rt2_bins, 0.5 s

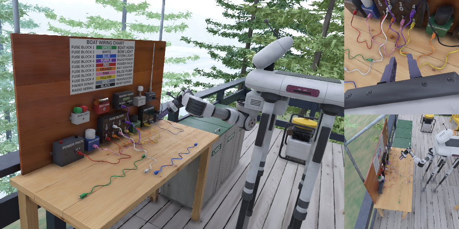R 761 74 203, 58 41 -70, 57 -82 -1, 26. Base. Camera -51 1485 732, 44 -85 -30, -87 -49 11

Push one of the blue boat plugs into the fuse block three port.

0 78 201 91 127 128 172 195 128 128 128
